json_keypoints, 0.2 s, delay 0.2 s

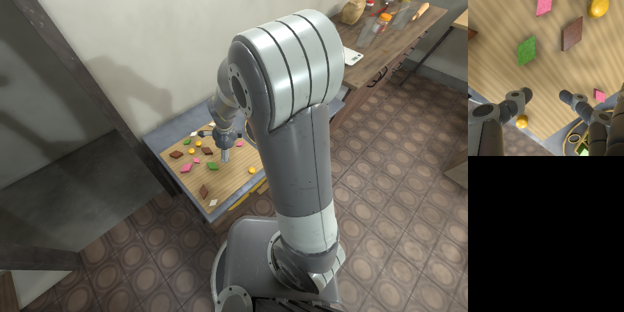R 466 227 91, 5 0 -100, 100 4 5, 44, tips 0 -35 176, 30 122 160, 0 33 179, -30 124 157. Camera 10 161 783, 53 4 -84, 7 -100 0
{"arm": {"points": [460.2, 227.1, 210.9, 434.6, 226.1, 89.4, 498.3, 228.6, 92.7], "thumb": [0.0, -34.6, 176.2], "index": [30.3, 121.5, 159.8], "middle": [0.0, 32.5, 178.6], "ring": [-30.3, 124.3, 157.2]}}

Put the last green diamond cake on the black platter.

{"arm": {"points": [424.4, 282.8, 198.6, 399.0, 280.9, 77.1, 462.8, 286.7, 80.6], "thumb": [0.0, -35.5, 176.1], "index": [30.3, 125.3, 156.2], "middle": [0.0, 32.3, 178.7], "ring": [-30.3, 125.1, 157.0]}}
